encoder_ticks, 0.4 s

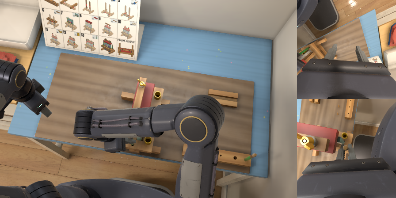R joints -25 53 41 105 -54 90 -9, 313 14 210, 12 -45 -88, -97 -24 0, 11. L joints -35 -3 -38 112 -23 71 -25, 341 302 309, -1 0 -100, 50 87 0, 60. Torso joints 549. Base. Camera 110 -91 1166, 34 7 -94, 18 -98 -1
1760,2649,2515,3241,1437,3072,1946,11,1651,2017,1620,3317,1788,2860,1765,60,549,0,0,2048

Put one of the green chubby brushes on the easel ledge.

1758,2676,2496,3250,1416,3044,1963,0,1651,2017,1620,3317,1788,2860,1765,60,549,0,0,2048
